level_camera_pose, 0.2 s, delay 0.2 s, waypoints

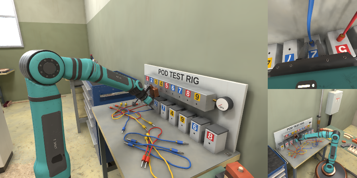R 132 432 987, 59 76 27, -42 0 91, 27. Camera 479, -1 28 96, 100 2 0
R533608497559576527458500591027

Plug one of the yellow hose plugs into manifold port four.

R528601493560575527458500591027
